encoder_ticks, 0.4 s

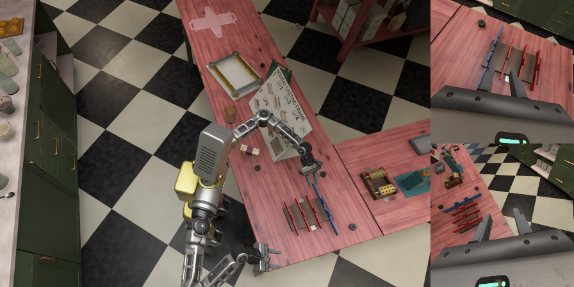R joints 64 84 -37 138 -111 67 45, 434 -267 1215, 83 17 -53, 21 -98 0, 46. L joints 93 55 -91 90 -72 47 -22, 577 189 1100, 45 -57 -69, -78 -63 1, 31. Torso joints 473. Base. Camera 246 -474 2547, -16 47 -87, 97 26 -3
2778,2999,1627,3618,784,2813,2564,46,3103,2679,1015,3076,1230,2584,1792,31,473,0,0,2048

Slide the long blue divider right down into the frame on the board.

2778,3000,1627,3618,784,2813,2564,46,2974,2501,1101,2766,1367,2605,1477,31,473,0,0,2048
